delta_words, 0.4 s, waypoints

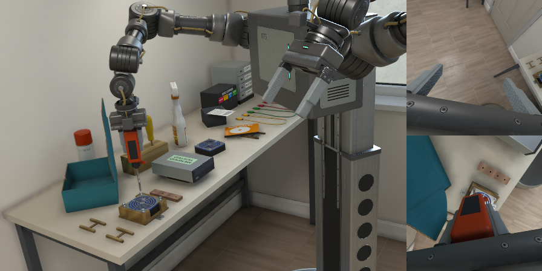R -279 533 1355, 0 100 0, 100 0 8, 42. L 128 264 826, -59 76 -26, -38 2 93, 110. Base. Camera 1520, -4 35 93, 99 10 0

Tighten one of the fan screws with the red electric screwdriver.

R down 10 tipaway 0 close 10 L right 0 B500500500
